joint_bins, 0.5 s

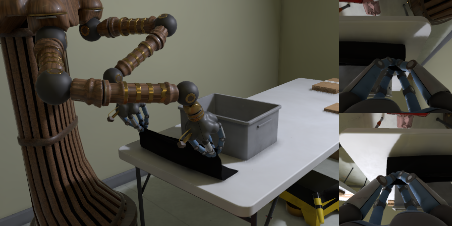R joints 71 79 -99 96 90 -58 -74, 730 -402 864, 28 34 -90, -15 94 31, 2, tips 0 -7 181, 13 -1 182, -1 14 181, -17 2 181. L joints -14 94 -115 112 83 -92 132, 405 -139 865, 29 34 -90, -95 -4 -32, 4, tips 0 11 181, 12 2 180, -1 -13 181, -12 -4 182. Torso joints 301. Camera 750 -1613 1424, -13 94 -32, 99 12 -5

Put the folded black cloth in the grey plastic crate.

124 131 128 127 127 125 132 0 128 128 128 128 128 128 128 128 128 128 128 128 133 130 129 131 129 132 126 0 128 128 128 128 128 128 128 128 128 128 128 128 127
